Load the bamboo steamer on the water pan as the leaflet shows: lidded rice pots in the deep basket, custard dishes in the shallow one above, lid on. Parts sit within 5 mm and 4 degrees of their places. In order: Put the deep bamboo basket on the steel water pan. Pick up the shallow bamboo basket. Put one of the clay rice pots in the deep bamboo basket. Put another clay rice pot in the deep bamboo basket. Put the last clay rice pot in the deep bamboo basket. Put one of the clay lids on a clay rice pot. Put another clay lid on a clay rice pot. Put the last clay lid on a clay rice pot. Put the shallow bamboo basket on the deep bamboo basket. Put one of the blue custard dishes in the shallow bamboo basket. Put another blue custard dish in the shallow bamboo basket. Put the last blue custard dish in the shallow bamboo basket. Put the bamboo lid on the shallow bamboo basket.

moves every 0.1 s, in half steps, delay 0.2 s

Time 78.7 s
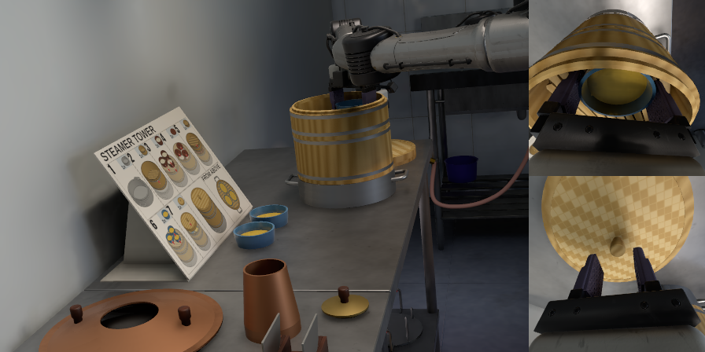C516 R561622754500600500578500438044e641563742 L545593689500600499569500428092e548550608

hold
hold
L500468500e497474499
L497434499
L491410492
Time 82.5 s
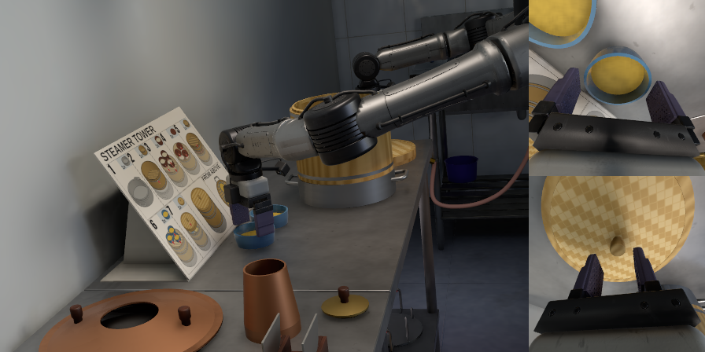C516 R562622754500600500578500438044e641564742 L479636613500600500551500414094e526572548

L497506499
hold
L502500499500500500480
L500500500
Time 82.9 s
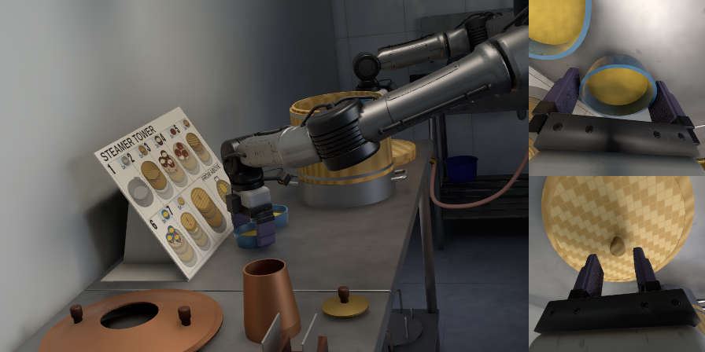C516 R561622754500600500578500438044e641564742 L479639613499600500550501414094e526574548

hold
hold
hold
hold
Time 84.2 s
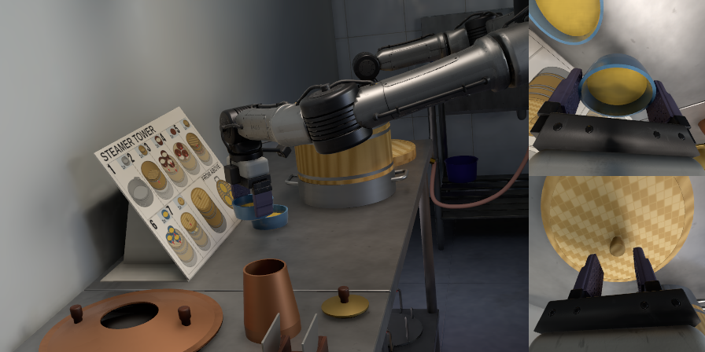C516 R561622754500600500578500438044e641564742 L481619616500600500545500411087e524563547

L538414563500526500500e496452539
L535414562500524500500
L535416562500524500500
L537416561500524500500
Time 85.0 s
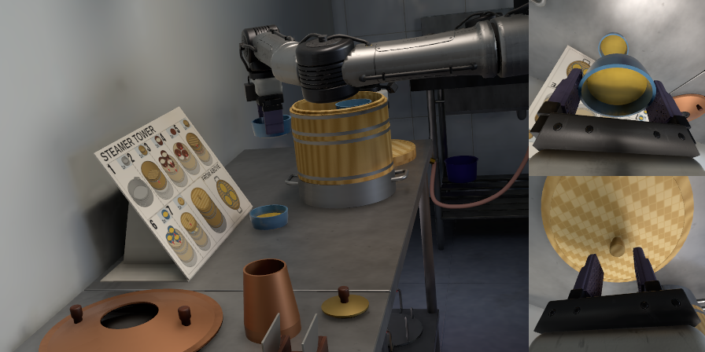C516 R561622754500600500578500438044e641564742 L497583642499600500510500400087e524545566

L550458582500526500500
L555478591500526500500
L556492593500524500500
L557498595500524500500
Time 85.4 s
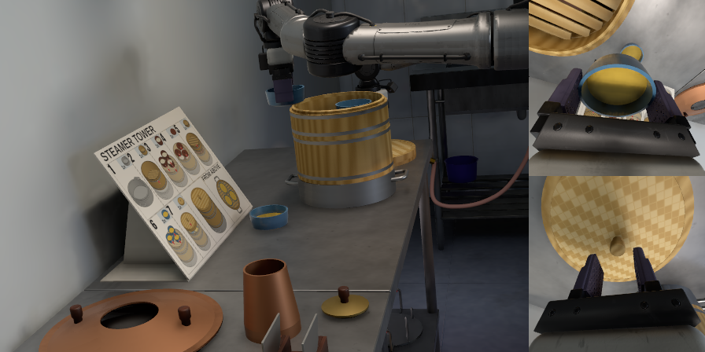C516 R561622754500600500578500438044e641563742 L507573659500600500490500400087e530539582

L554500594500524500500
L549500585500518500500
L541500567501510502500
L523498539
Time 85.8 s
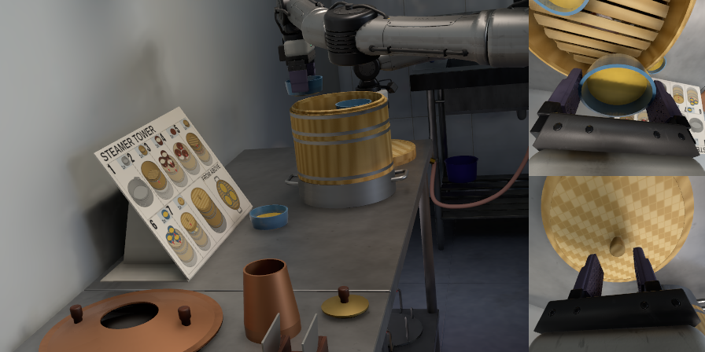C516 R561622754500600500578500438044e641563742 L519573679500600499474499403087e543538602

L506498513500502500500
hold
hold
L501538502
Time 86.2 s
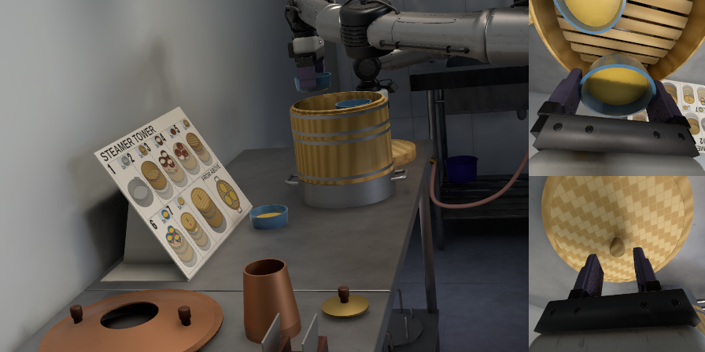C516 R561622754500600500578500438044e641563742 L521573684500600499472499404087e547537607

L501574502e493536492
L500586500
L497570499
L498554501
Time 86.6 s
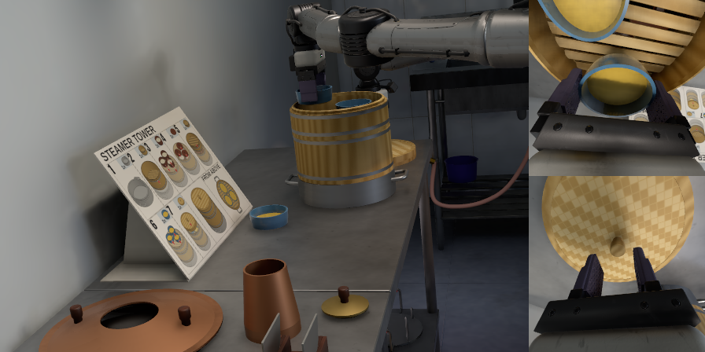C516 R562622754500600500578500438044e641563742 L521585684500600499472499404087e546543606

L498536501503500501510
L500518500
L499506498500500500500
hold
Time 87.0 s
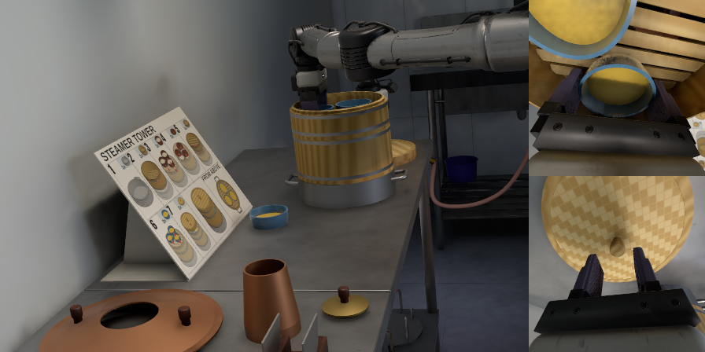C516 R561622754500600500578500438044e641563742 L521593684499600501472500404087e546548606

hold
hold
hold
hold
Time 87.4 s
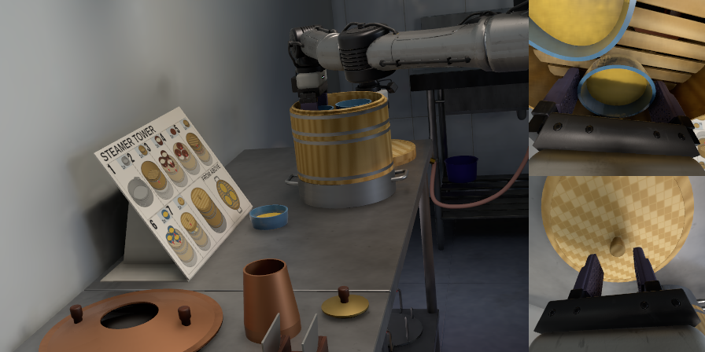C516 R561622754500600500578500438044e641563742 L521594684500600500472500404094e546548606

L501464502
L500430500
L493408492500504500500
L482414477500506500500
L463440451500512500500e464464455
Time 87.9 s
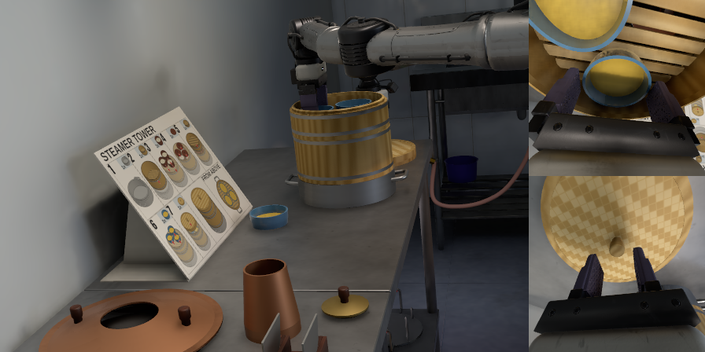C516 R562622754500600500578500438044e641563742 L521584684500600500472500404094e546542605

L445476428500516500500
L431498413500518500500
L430506409499518498500
L431512411499518498500
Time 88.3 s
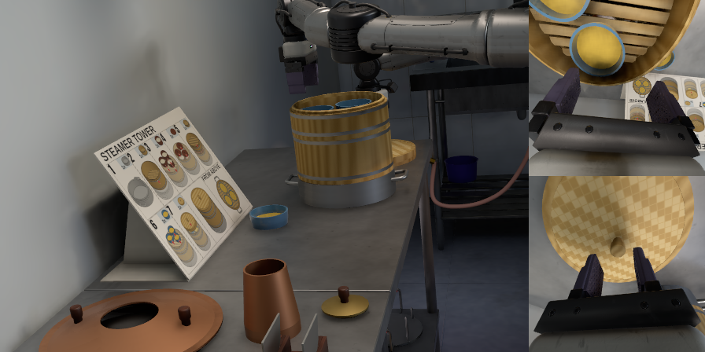C516 R561622754500600500578500438044e641564742 L512574672499600500463500407094e536538593

L434520416500518500500e462510428
L441544425498518501500e470520436
L454568437498520501500e477532444
L468590456500520500500
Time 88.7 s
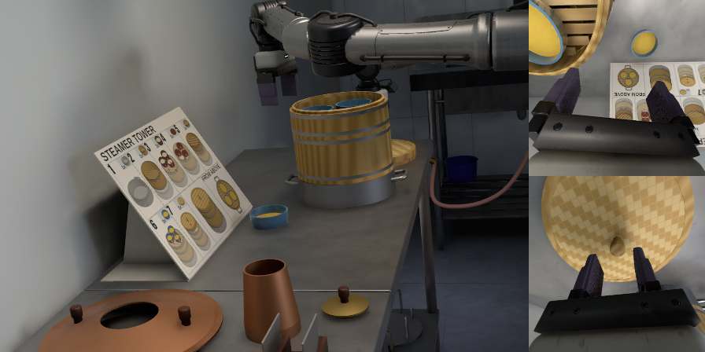C516 R561622754500600500578500438044e642563742 L498577654499600500451500413094e528541577

L478602471500518500500
L482608478500516500500
L482608478500516500500
L482608478500516500500
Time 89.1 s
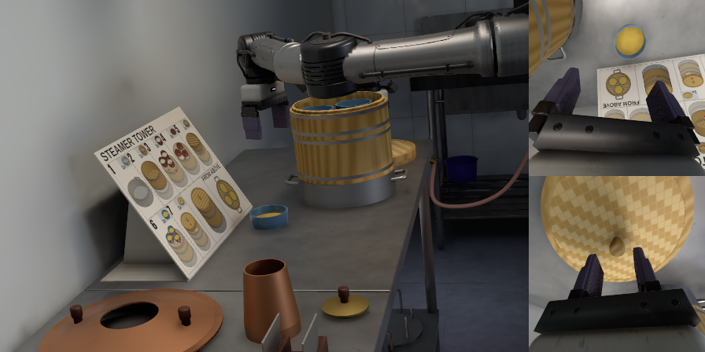C516 R561622754500600500578500438044e642564742 L492597645500600500439500421094e526553571

L482606478500516500500
L485594482500514500500e509544501
L489578485e508532504
L493544492501504502500
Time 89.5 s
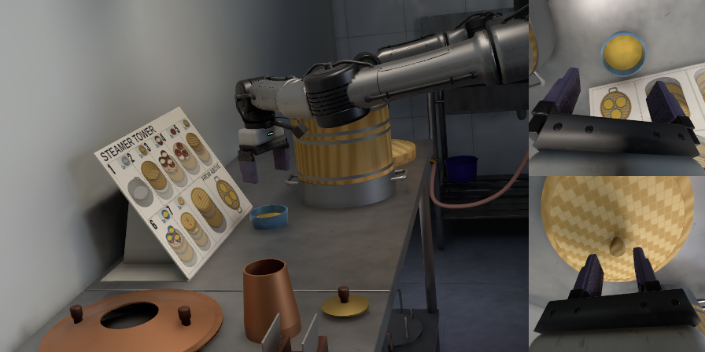C516 R561622754500600500578500438044e641564742 L488619640500600500430500428094e528564570

hold
L497500499500500500500
L500500500
hold
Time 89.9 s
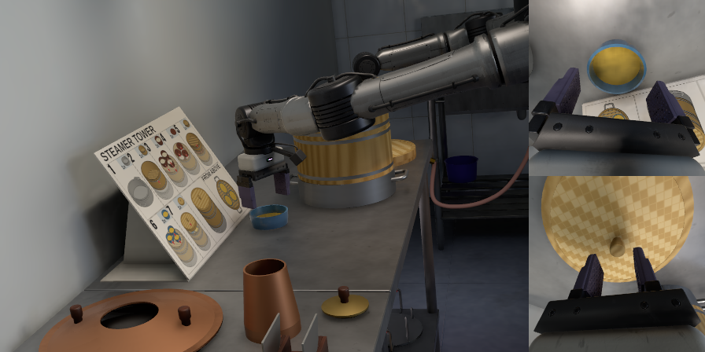C516 R561622754500600500578500438044e641564742 L487627639499600500428499430094e528566570

hold
hold
L500530500
L502558499
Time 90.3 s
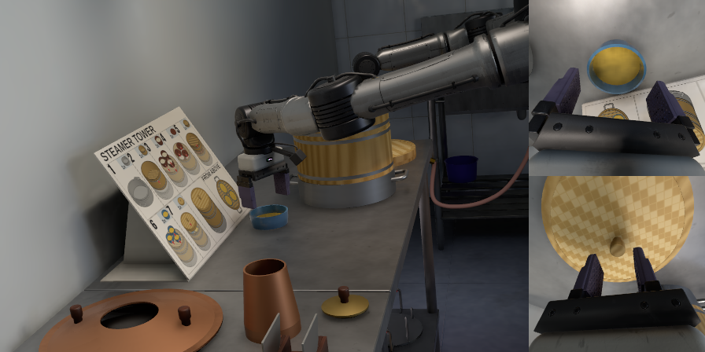C516 R561622754500600500578500438044e641564742 L487627639500600500428500430094e528566570

L504560501
L503540501
L498518501
hold
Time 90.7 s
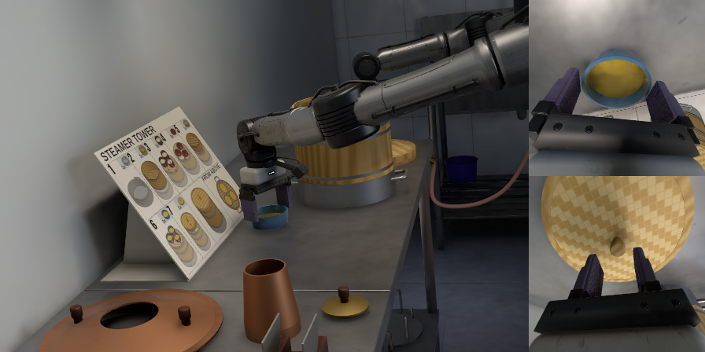C516 R562622754500600500578500438044e641564742 L487637639500600500428500430094e531572573

L500500500
L502500499500500500480
hold
hold
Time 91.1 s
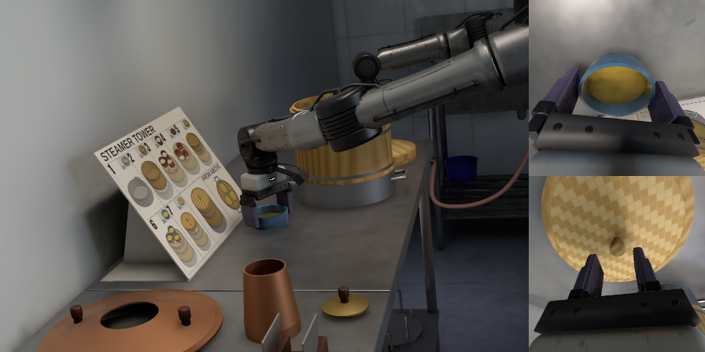C516 R561622754500600500578500438044e641564742 L487638639500600500428500430094e531572573

L498500501
hold
hold
hold
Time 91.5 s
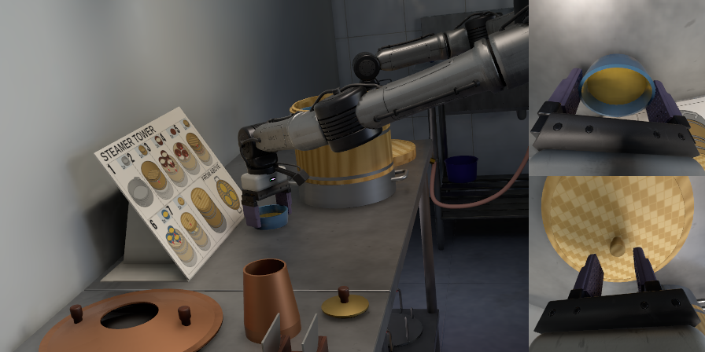C516 R561622754500600500578500438044e641564742 L487638639500600500428500430087e531572573

hold
R500500500500512500500 L503476501
R500500500500526500500 L505448503500502500500
R500500500500534500500 L508416506500508500500
R497500499500538500500 L513400506500514500500e479446480
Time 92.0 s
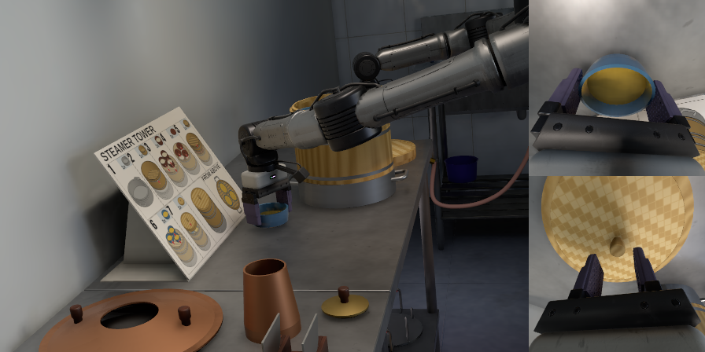C516 R562622754500600500572500431044e642564742 L488634639500600500428500431086e530570571

R497500499500540500500 L518392511500516500500e481438481
R500500500500540500500 L521392512500516500500
R500500500500534500500 L523392513499518498500
R500498500500528500500 L525392513499518498500
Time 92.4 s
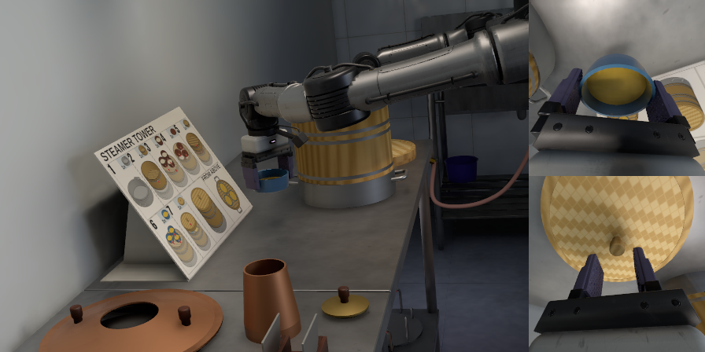C516 R561622753500600500550500413044e641564742 L491612641499600500421499439086e526559567

R500500500500516500500 L525392513500516500500
R500500500500506500500 L526394515500516500500e497440505
L531396517500518500500
L539402523500518500500
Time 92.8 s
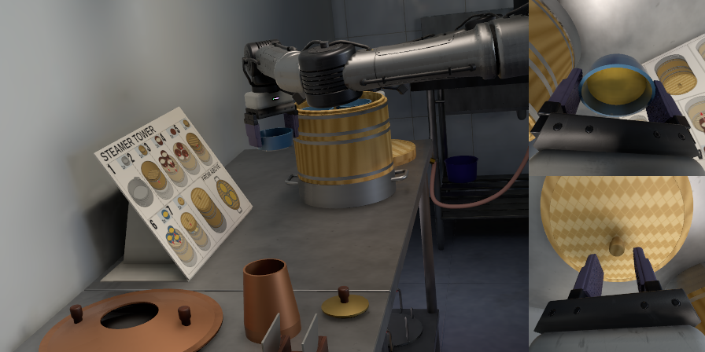C516 R562622753500600500538500408044e642564742 L497590644499600500414499449086e525547567

L559426531499518498500
L579454541499518498500
L592478550500518500500
L597492552500518500500e514492537
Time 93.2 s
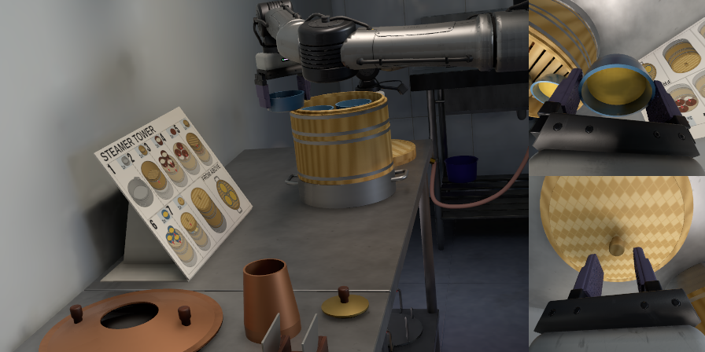C516 R561622753500600500538500408044e641564742 L508574650500600500408500461086e526539571

L597498552500518500500e518494547
L594500549500516500500e519494546
L584500544500512500500e520498542
Re498494501 L567498537
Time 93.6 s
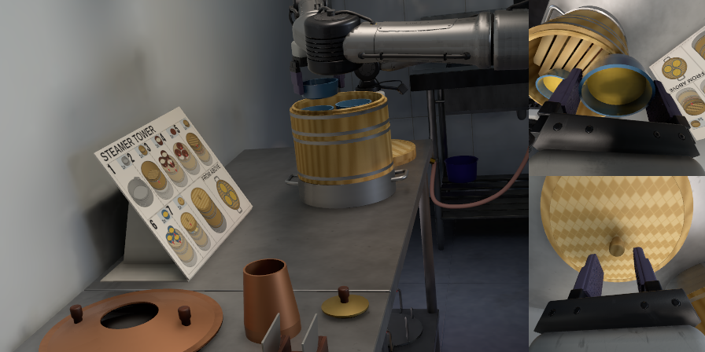C516 R561622753500600500538500408044e642565742 L529573661499600500404499473086e530538580

L539500523499504498500
hold
L499502498500500500500
L499498498
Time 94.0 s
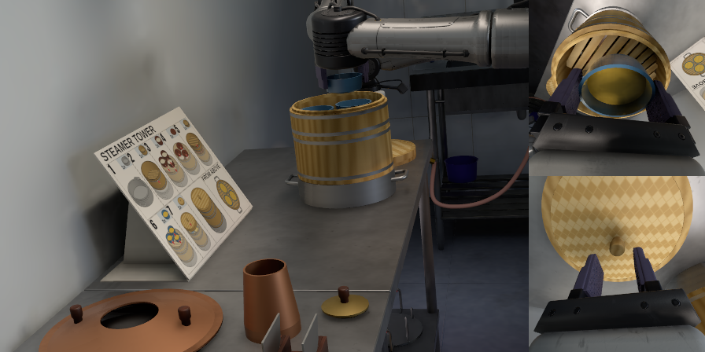C516 R561622754500600500538500408044e641564742 L538573667500600500403500476086e532538586

R500500500
R499504503 L499504503
R498532501 L498536501
R499558498 L499570498
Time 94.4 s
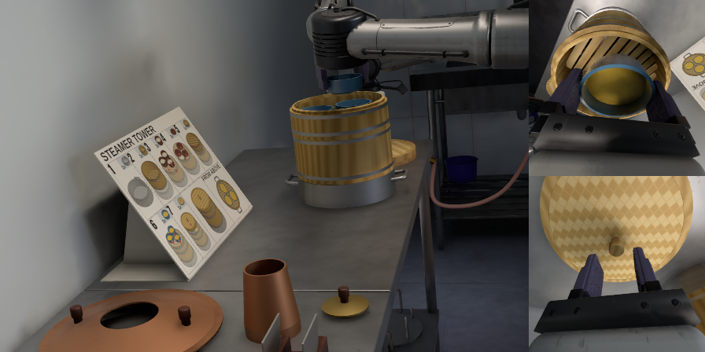C516 R561622754500600500538500408044e641564742 L538573666499600500403499476086e532538586

R501558497 L501582497
R502540499500500500466 L500572500
R499518503 L499552503
L498534501500500500510
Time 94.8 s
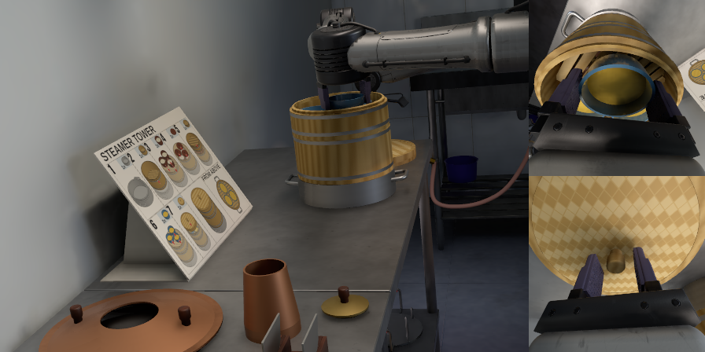C516 R561633753500600500538500408044e640568741 L538588666499600500403499476086e532547585

R500500500 L500516500
hold
hold
hold
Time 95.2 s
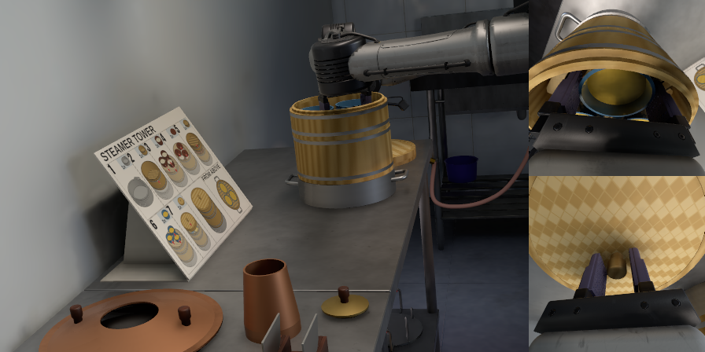C516 R561634753500600500538500408025e640569741 L538593666499600500403499476089e532550585

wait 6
R499498498
hold
hold
hold
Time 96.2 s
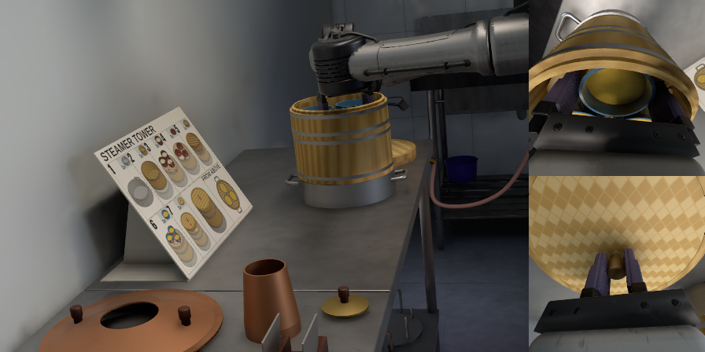C516 R561634753500600500538500408023e640569741 L538593666499600500403499476094e532549585

R500474500 L500466500
R499448496 L499430498
R496420493501498502500 L500410487
R492402488500494500500 L503414470
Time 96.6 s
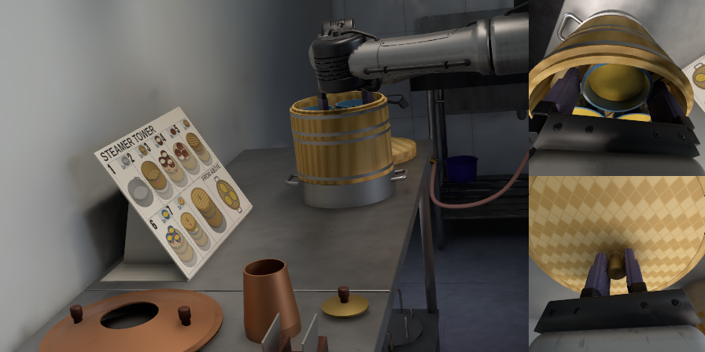C516 R561629753500600500538500408023e641567741 L538586666499600500403499476094e532546585

R492392482500494500500 L508440436e475466445
R489394474500494500500 L514474407e469486418
R491396473498494501500e494464506 L515494392e465500402
R491396473499492498500e489464504 L515504387
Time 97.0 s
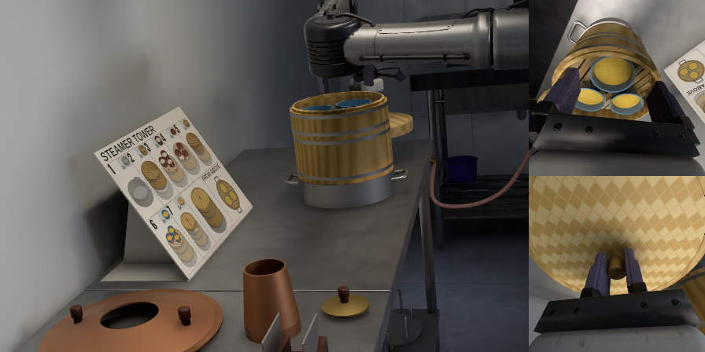C516 R560607749499600501542501409023e641560743 L540573654499600500403499476094e527539574

R490390476500494500500e488458502 L516500389
R489394474500494500500 L514508388
R491396472500494500500 L514504388
R487400466500492500500 L516506389
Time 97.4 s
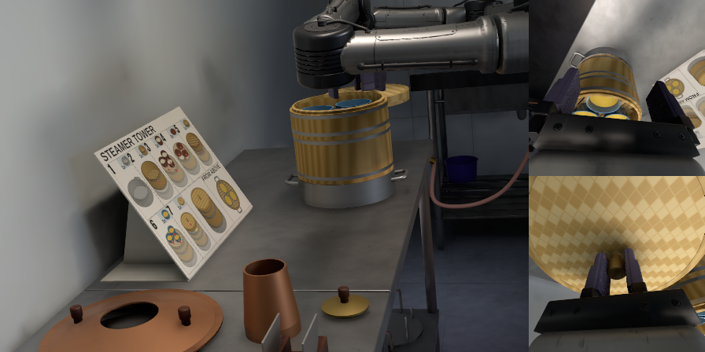C516 R558585744500600500546500411023e639552744 L543573631499600500403499476094e522541553

R478422446499492498500 L514504403
R471444425500492500500e457466491 L511504418
R465472408500492500500e454470490 L505502452
R463486401500494500500e453474484 L503502482e501504485
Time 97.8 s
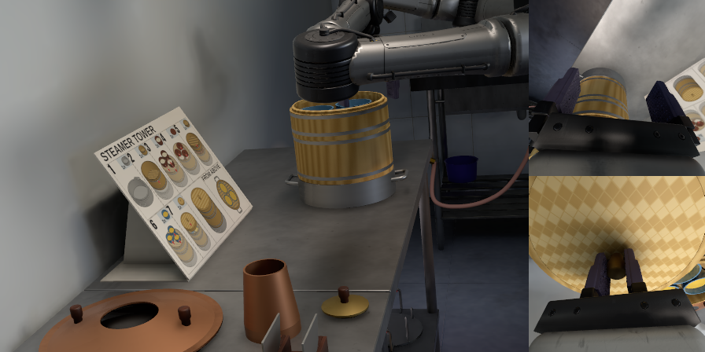C516 R554569732500600500551500414023e632546742 L546574610499600500403499476094e522542533

R463498401498494501500e447478480 Le499498498
R461498401498494501500e442484477
R462500399500494500500e436496473
R462500397500494500500e434496467
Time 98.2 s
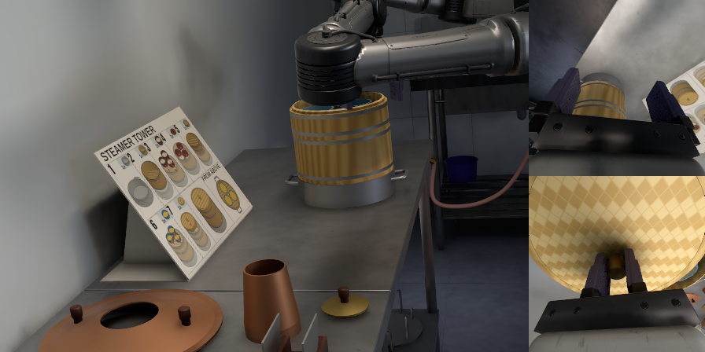C516 R546567711500600500555500416023e621541738 L546574608500600500403499476094e522542531

R462500397500492500500e436482464
R465498400500492500500e439474463
R469494411e443474462
R472502429
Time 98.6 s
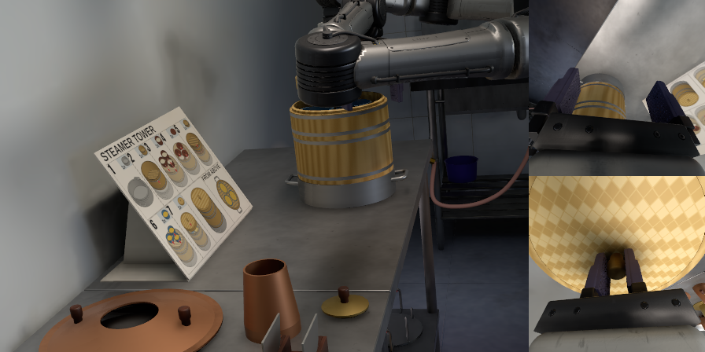C516 R539567690500600501559501419023e607538731 L547574608499600500403499476094e522542531

R484500459
hold
hold
hold
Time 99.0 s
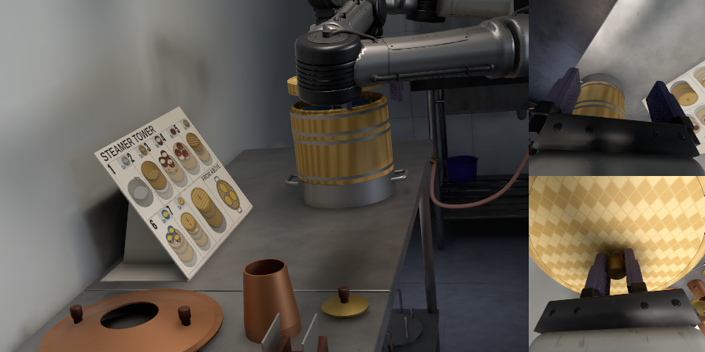C516 R535567679500600500559501420023e600537726 L546574608499600500403499476094e522542531

R500530500
R497556499
R500556500
R500534500500498500519
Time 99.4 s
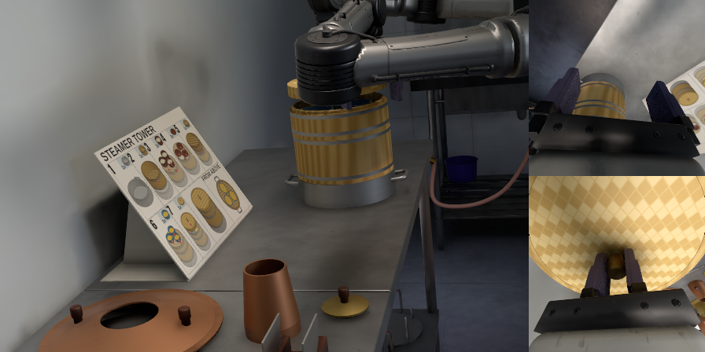C516 R535573680500600500559501420023e601540726 L546574608499600500403499476094e522542531

R500516500
R500506500
hold
hold
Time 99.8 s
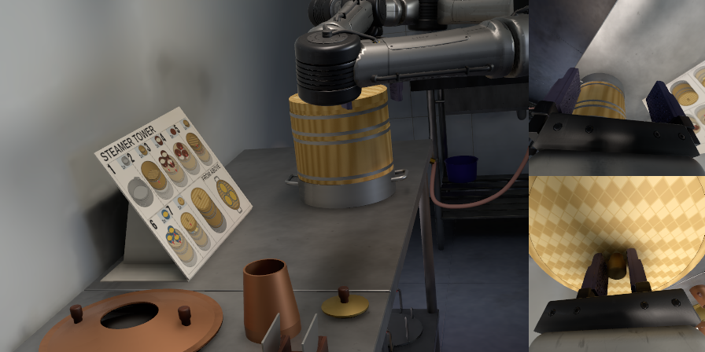C516 R535578680500600500560501420038e601543727 L546574608499600500403499476094e522542531

hold
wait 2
R501468502500502500540
R506438504500502500540
R523424518500500500540
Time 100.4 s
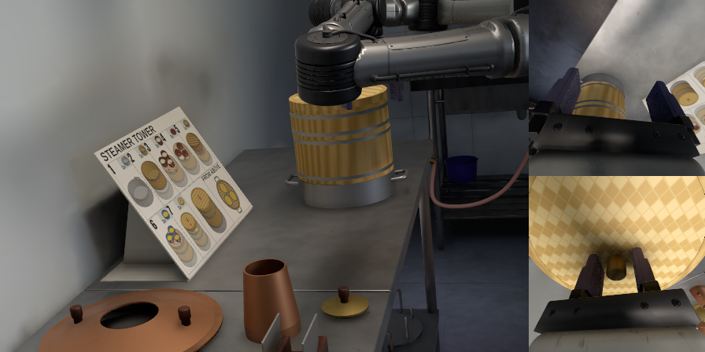C516 R535576680500600500560500420042e601542727 L547574608500600500403499476094e522542531

R545436534500500500540e540464525
R566454548500500500539
R578474556
R583486559
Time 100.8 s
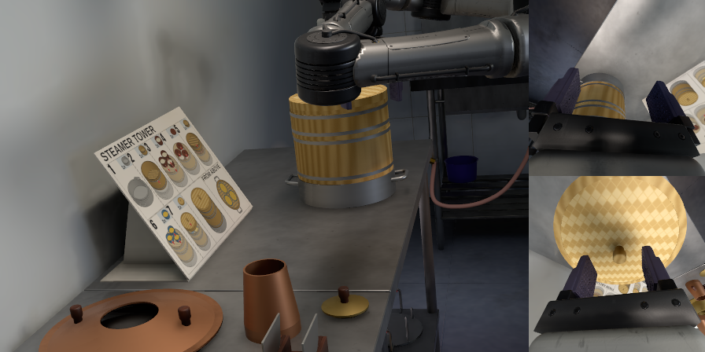C516 R543562686499600501559501420073e609535732 L546574608499600500403499476094e522542531

R583488561 L500500500
R585488560
R583488559
R573490554
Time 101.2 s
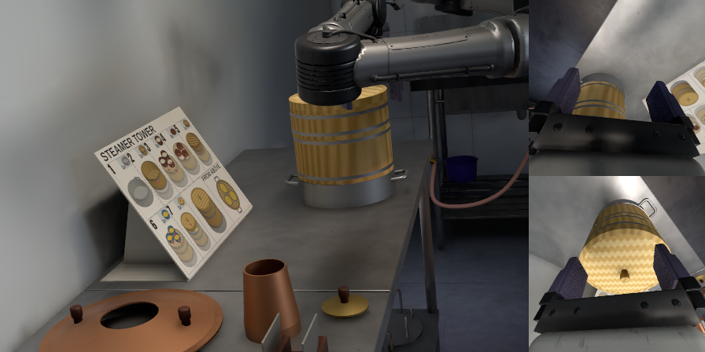C516 R561559699499600500560501420094e627536741 L546574608500600500403499476094e522542531

R559492544
R533496525
hold
R500500500
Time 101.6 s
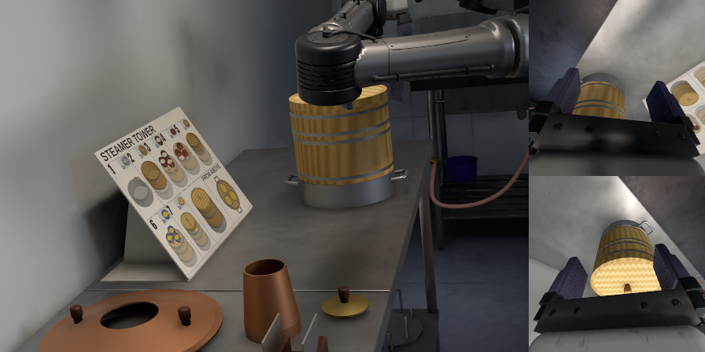C516 R573558708499600500560501420094e642537744 L547574608500600500403500476094e522542531

hold
hold
hold
hold
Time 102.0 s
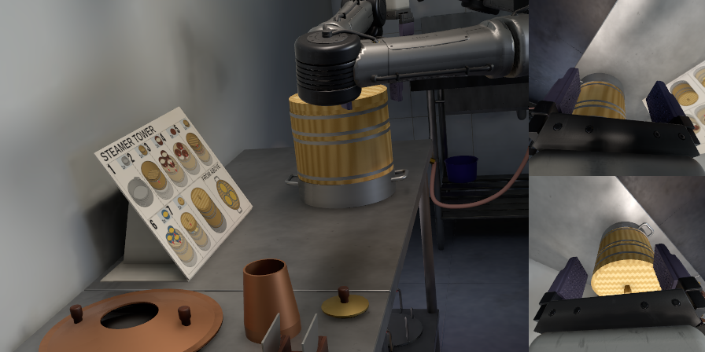C516 R573558708500600500560501420094e642537744 L546574608500600500403499476094e522542531

hold
hold
hold
hold
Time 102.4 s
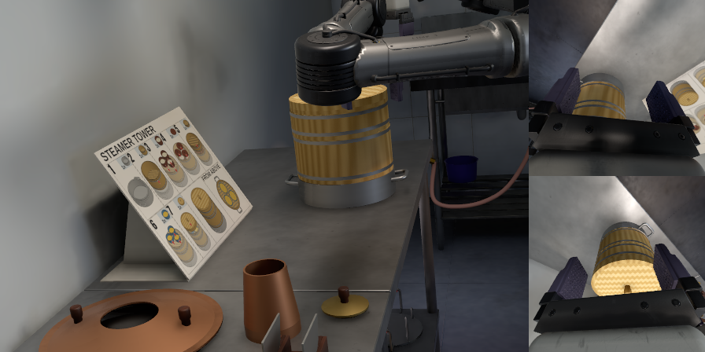C516 R573558708500600500560501420094e642537744 L546574608499600500403499476094e522542531

hold
hold
hold
hold
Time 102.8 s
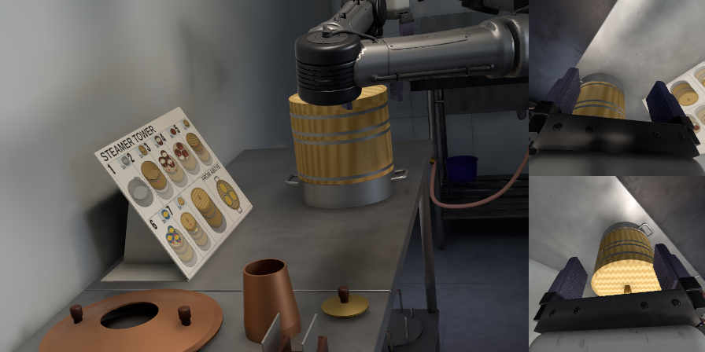C516 R573558708500600500560501420094e642537744 L546574608499600500403499476094e522542531

done
